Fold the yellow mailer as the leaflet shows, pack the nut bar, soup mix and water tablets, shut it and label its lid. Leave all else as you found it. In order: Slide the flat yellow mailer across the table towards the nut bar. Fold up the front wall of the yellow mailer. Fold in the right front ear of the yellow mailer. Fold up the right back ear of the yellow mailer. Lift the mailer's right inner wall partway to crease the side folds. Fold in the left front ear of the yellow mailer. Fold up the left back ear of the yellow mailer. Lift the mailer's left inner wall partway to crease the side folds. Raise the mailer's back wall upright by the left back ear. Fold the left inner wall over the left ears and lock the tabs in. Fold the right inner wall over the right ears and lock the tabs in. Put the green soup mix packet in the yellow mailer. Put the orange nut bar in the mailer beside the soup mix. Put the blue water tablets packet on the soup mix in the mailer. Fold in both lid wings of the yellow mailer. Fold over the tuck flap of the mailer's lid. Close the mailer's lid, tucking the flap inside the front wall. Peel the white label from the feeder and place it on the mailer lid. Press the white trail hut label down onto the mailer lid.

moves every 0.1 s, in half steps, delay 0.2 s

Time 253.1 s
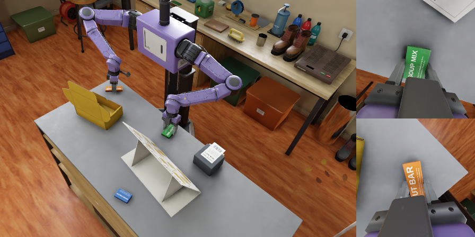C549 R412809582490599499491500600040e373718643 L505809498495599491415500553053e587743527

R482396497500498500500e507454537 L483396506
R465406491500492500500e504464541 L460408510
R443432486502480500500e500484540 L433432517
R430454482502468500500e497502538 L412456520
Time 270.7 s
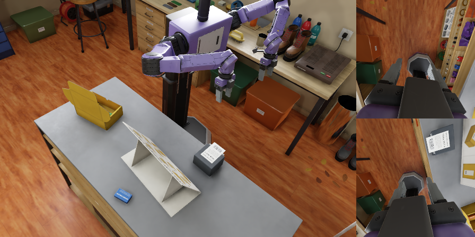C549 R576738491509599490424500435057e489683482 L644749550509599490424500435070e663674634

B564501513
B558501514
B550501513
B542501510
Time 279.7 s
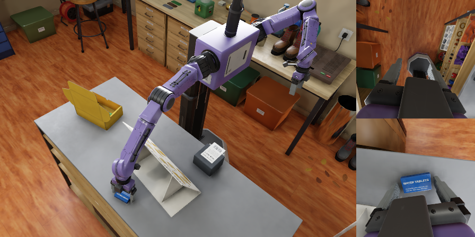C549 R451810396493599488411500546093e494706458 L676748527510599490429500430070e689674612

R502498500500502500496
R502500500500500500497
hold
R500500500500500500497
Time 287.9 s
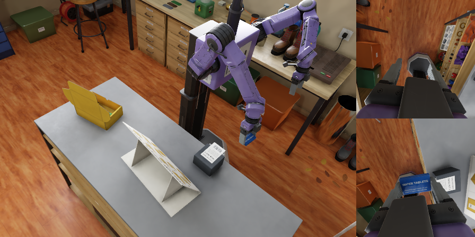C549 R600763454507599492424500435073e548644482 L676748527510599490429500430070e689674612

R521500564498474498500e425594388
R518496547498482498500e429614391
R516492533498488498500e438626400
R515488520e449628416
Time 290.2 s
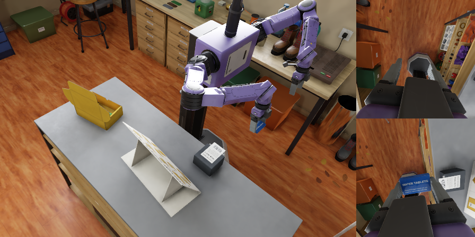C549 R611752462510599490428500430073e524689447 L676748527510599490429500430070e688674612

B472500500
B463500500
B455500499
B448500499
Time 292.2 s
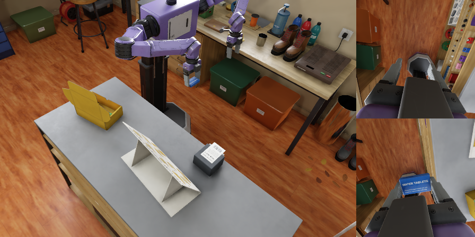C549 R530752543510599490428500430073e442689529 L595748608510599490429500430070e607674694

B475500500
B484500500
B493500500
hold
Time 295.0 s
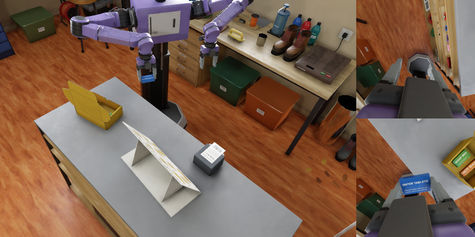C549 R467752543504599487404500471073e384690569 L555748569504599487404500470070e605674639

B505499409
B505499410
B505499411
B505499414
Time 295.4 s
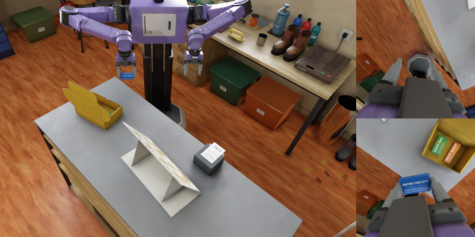C549 R435752549500599486400500499073e360690601 L527748550500599487400500498070e593674598

B505500416
B505500421
R500498500 B504500425
B504500431
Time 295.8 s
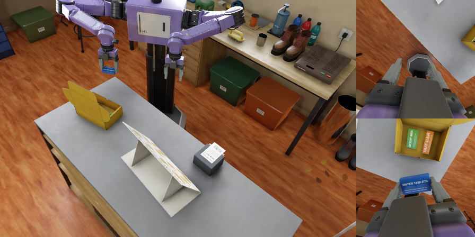C549 R413752559497599486402500520073e352690622 L503748541497599487402500519070e581674578

L502500500 B503500436
B503500443
R502500500 B503500450
B503500458
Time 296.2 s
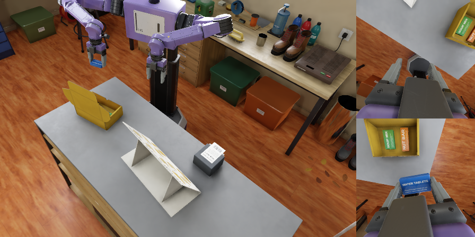C549 R394752575494599487409500541073e348690652 L478748537495599488409500540070e559674555

R502500498 L502500500 B502500466
B501500474
B501500482
R504498499 L504500501 B501500490
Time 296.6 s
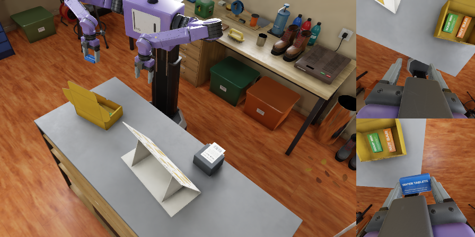C549 R385752583493599488413500550073e348690662 L465748537493599488413500550070e550674548

hold
L502500498
hold
hold
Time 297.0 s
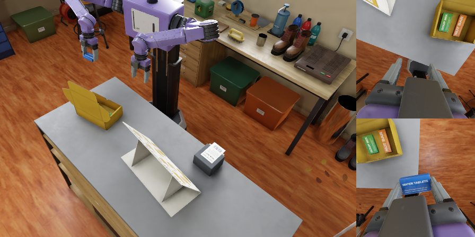C549 R383752586492599488415500553073e348689666 L461748538493599488415500553070e547674545

R500500502
hold
hold
hold
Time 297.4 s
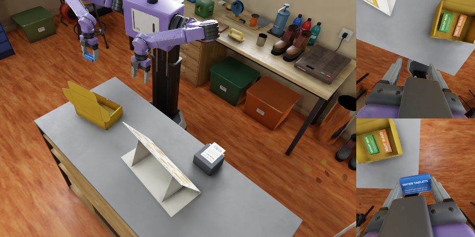C549 R383752586492599488415500553073e348689666 L461748538493599488415500553070e547674545

L500502500
R500510500e500510500 L500510500e500510500
R500526500e500526500 L500526500e500526500
R500546500e500544500 L500546500e500544500
R500562500e500556500 L500562500e498556498
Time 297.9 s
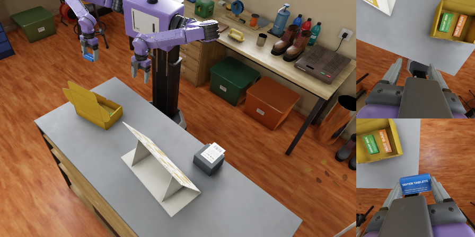C549 R383753586492599488415500553073e348691666 L461750538493599488415500553070e547675545

R500566500e500560500 L500566500e498558498
R500562500e500558500 L500562500e500558498
R500556500e500556500 L500556500e500556500
R500556500e500556500 L500556500e500556500
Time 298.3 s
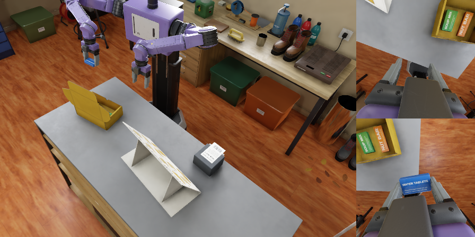C549 R383762586492599488415500553073e348698666 L461759538493599488415500553070e547682545

R500550500e500554500 L500550500e502554502
R500536500e502546502 L500536500e504546503
hold
hold
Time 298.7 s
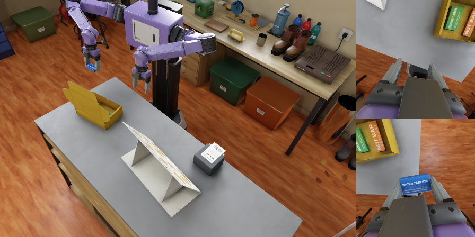C549 R383772586492599488415500553073e348707666 L461768538493599488415500553070e546691545

hold
hold
hold
hold
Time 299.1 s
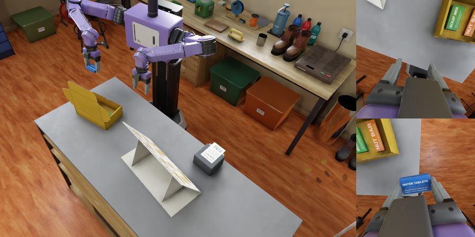C549 R383773586492599488415500553073e348710666 L461769538493599488415500553070e547695545

Le505522491
Le509544481
Le510562475
Le510570475
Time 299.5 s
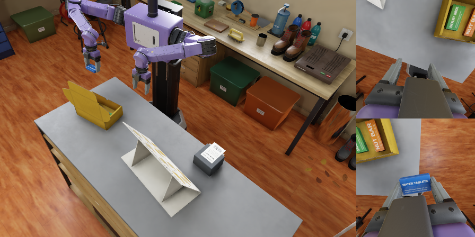C549 R383773586492599488415500553073e348710666 L461769538493599488415500553070e547698544

Le509570477
Le505568480
Le505566482
Le498564486
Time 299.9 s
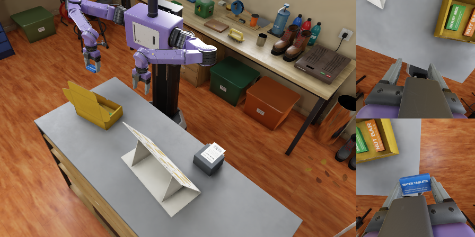C549 R383773586492599488415500553073e348710666 L461769538493599489415500553070e549709540

Le502560488
hold
hold
hold
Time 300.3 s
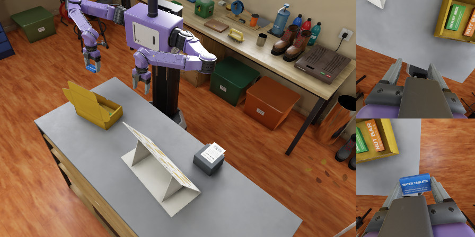C549 R383773586492599488415500553073e348710666 L461769538493599489415500553070e549719538

hold
R516508458
R531516413
R546524377500498500500e529488367
R550526364e540498360
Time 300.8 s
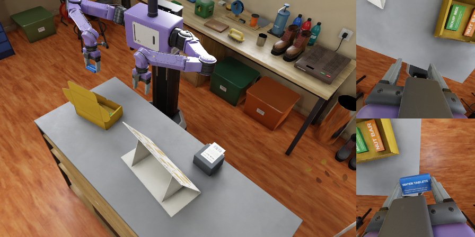C549 R384773583492599488415500553073e349709660 L461769538493599488415500553070e549719538

R552526362e550508364
R550526364e559514369
R550526366e566520378
R550526366498498500500e573528385
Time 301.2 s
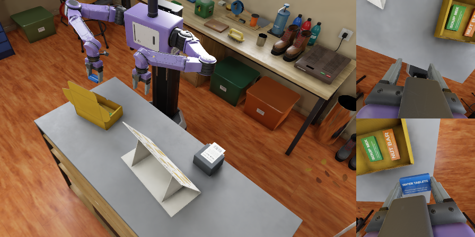C549 R392778561492599489415499553073e356709637 L461769537493599488415500553070e549719538

R550528366e582534391
R549532370e589542398
R546538379
R539542397
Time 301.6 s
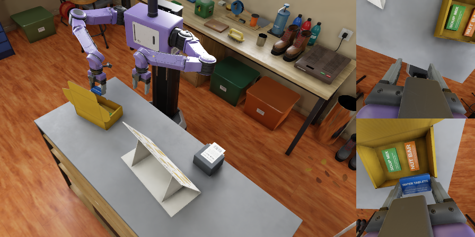C549 R400782539492599490415499552073e370714618 L461769538493599488415500553070e549719538

R526534429
R514520460
hold
hold
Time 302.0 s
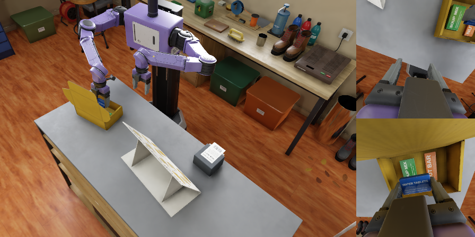C549 R406788524493599489414499552073e382720607 L462769537493599488415500553070e549719538

R500500500498500500500
hold
R500500500
hold
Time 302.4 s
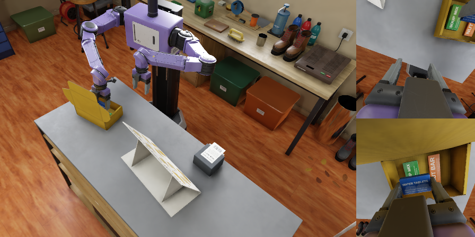C549 R406789522493599488414500552073e382721607 L461769538493599488415500553070e549719538

R498516500
R497546495
R497574493e509546491
R497586492
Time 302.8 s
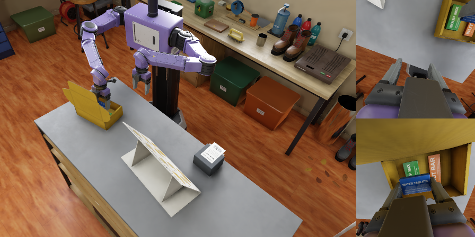C549 R406790522493599488414500552073e383722607 L461769538493599488415500553070e549719538

R497576493
R499558496
R500536500500498500518
hold
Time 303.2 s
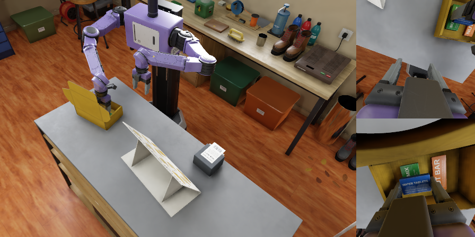C549 R405803521493599488414500552073e385729605 L461769537493599488415500553070e549719538

hold
hold
R498500500
hold
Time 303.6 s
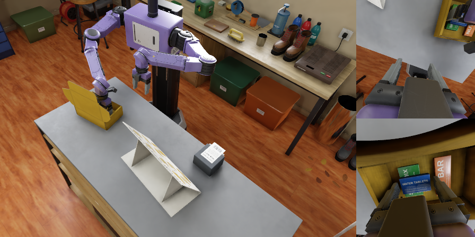C549 R405806521493599488414500551091e385730605 L461769538493599488415500553070e549719538

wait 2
R502462502 L491498480499514504497
R502422502e487460508 L479496461499528510500
R501390504e482442514 L471496445498540514497
R499386506498500500497e480444515 L470494441496544514500
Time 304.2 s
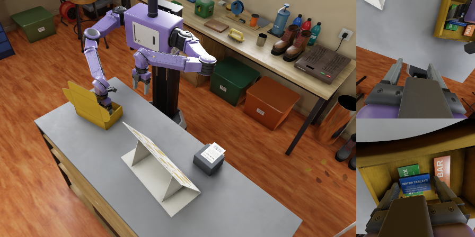C549 R405802521493599488414500551091e384728606 L460769535491599489418499558067e549720538

R484402512496490499496e466452525 L470496441496544514497
R467422519494480497497e450464535 L468494439496544514500
R445446529492468497500e432480549 L468496441496544516497
R433460533488460496497e420492563 L466494441496544516500
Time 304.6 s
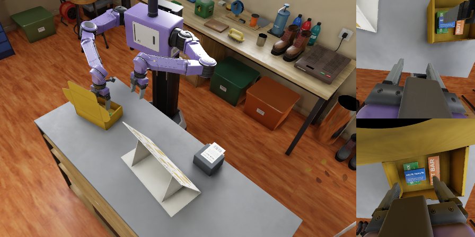C549 R404785523494599486412501547085e379719609 L455768525480598491435494576061e549723537

R424470536488456496500e419502571 L468494441496544514497
R424474538486454496497e423508574 L468494441496544514500
R424476538486454496500e431512573 L470494443496544514497
R424476538486456496497e437518576 L470494443496544516500
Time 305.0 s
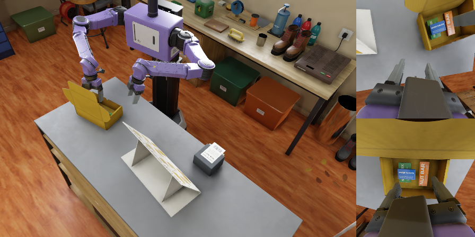C549 R392779528500598478403506525079e366719620 L450768516471596496457491590055e547726537

R422474537486456496500 L470494443496544516497
R422474539488456496497 L470494443496544516500
R424474540488454496500 L471496445496544514497
R424474540488454496497 L471498445496544514500
